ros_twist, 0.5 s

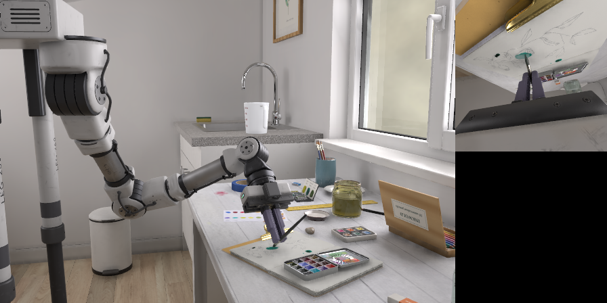R 669 -50 46, 17 -65 -74, 97 25 0, 6. Base. Camera 482 -921 367, 9 99 -15, 100 -9 -1

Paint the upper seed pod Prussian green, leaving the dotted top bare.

twist: {linear: {x: -0.007, y: 0.008, z: -0.001}, angular: {x: 0.00, y: 0.00, z: 0.00}}
gripper: {position: 0.000}
cmd_vel: {linear: {x: 0.000, y: 0.000}, angular: {z: 0.000}}
